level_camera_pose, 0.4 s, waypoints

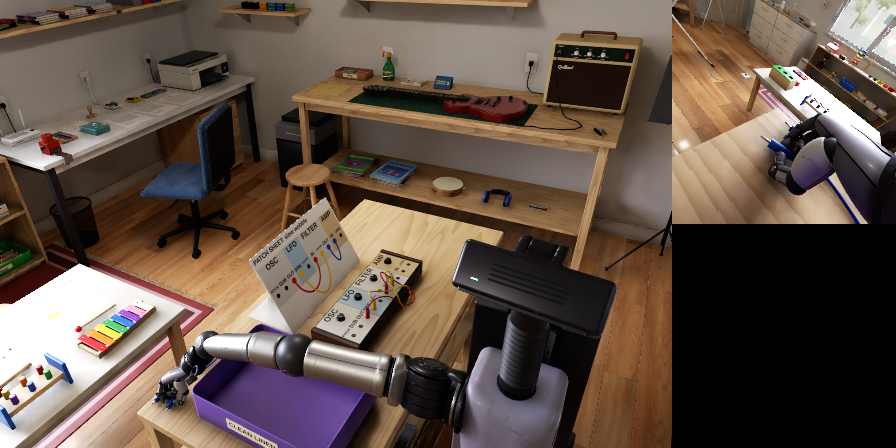R -470 1068 882, -9 93 -36, -97 0 24, 0, tips 14 30 89, 16 47 91, 6 37 57, -8 34 52. Base. Camera 1068, -2 52 85, 100 4 0
R383767470491593464403500524000t500500500i500500500m500500500r500500500 B500500500

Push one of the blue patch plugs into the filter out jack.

R383760470491593464403500524001t502509496i502490494m500500496r500500497
